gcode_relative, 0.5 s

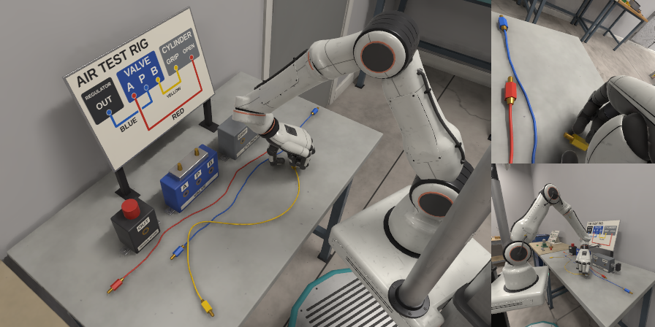R 471 107 3, 0 0 -100, -38 -93 0, 14, tips 24 41 155, 25 92 156, 9 62 105, -14 58 93, -31 57 82. Base. Camera -209 670 957, 58 -34 -74, -51 -86 0

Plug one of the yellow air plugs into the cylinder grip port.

G91 G1 X-17.3 Y-3.9 Z-2.2 A0.2 B0.4 C4.0 S14.7
M100 (little) 0.7 -1.0 0.8
